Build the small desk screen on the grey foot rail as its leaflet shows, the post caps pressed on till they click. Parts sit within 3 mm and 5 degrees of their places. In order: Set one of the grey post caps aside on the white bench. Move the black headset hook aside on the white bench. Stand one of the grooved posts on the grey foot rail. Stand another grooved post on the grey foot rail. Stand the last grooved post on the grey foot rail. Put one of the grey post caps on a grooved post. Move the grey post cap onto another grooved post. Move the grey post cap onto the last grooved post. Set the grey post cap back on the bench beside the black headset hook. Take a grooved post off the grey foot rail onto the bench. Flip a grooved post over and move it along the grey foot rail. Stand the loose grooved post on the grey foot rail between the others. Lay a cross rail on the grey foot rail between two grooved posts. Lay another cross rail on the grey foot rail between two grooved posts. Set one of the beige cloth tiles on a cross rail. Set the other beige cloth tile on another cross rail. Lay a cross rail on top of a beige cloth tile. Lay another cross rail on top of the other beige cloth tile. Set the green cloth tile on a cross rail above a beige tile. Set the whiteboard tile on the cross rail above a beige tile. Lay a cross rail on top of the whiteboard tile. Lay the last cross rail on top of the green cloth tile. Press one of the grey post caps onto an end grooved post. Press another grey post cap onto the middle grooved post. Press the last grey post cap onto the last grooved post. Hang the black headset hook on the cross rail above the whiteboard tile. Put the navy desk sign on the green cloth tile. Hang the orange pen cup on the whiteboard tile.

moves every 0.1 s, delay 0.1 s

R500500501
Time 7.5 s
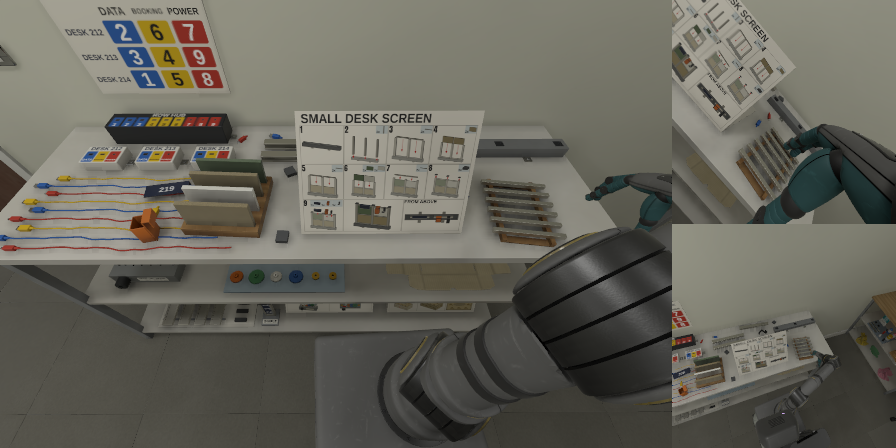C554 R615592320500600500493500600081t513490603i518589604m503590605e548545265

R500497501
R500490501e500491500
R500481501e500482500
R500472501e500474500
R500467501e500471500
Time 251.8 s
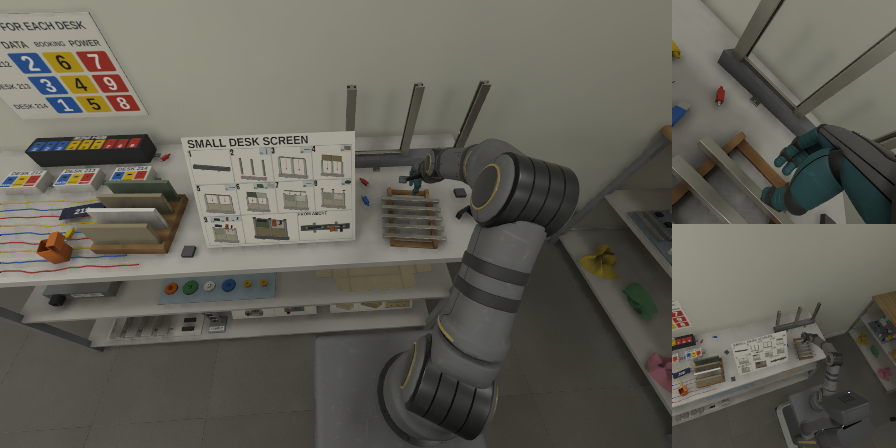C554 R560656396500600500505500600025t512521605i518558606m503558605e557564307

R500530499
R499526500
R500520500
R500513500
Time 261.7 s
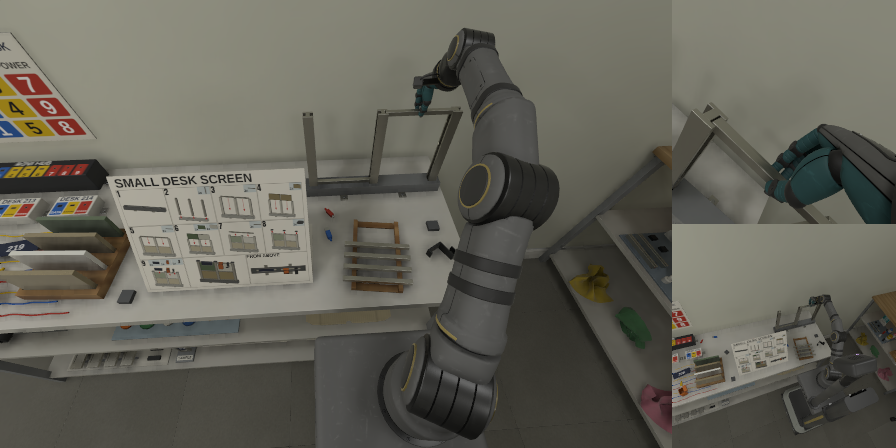C554 R556603415496600504494496600008t513528605i518548606m503549605e556566309

R500520500
R500522500
R501523500t500507498i499493498m501498499
R501524500499500500500
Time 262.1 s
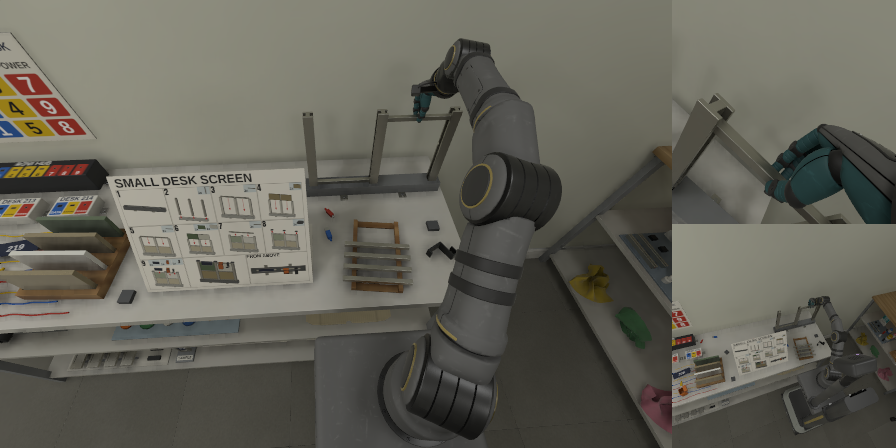C554 R556609415496600504494496600008t513528605i518548606m503549605e556566309

R501527500
R500531500
R500536500
R500541500
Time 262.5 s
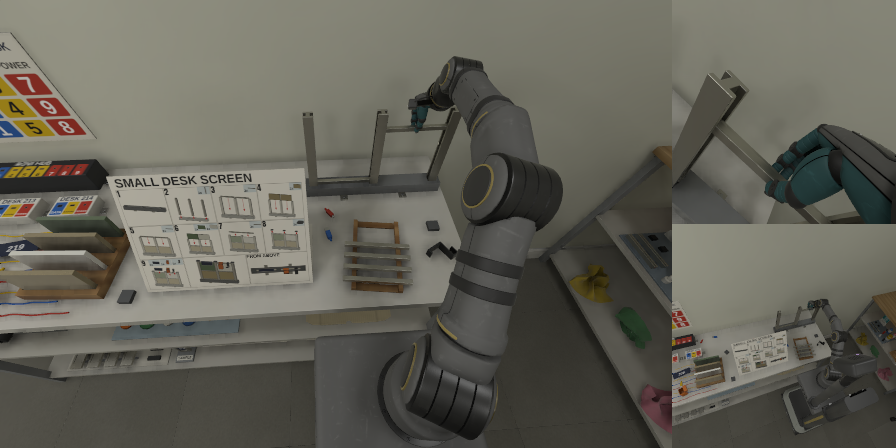C554 R556617415496600503494497600008t512528605i517548606m504549605e557567310

R500544500
R500546499
R500547499
R500547499
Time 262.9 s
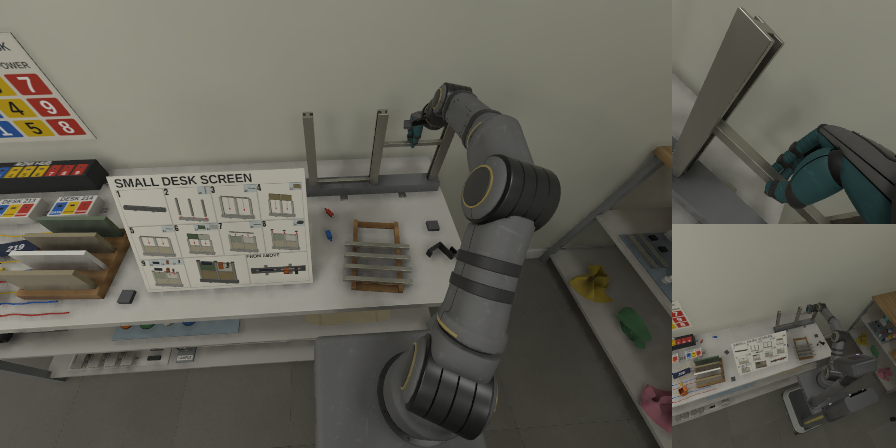C554 R556631415496600503494497600008t512528605i517548606m504549605e558569311

R500547500
R500547500
R500547500
R501546500
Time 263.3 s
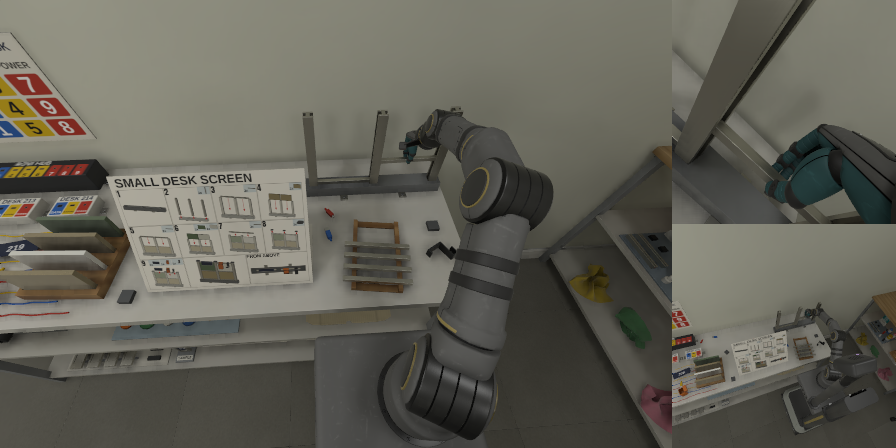C554 R556646415496600503494497600008t512528605i517548606m504549605e559574314

R501540500
R501533500
R500524499
R500517499
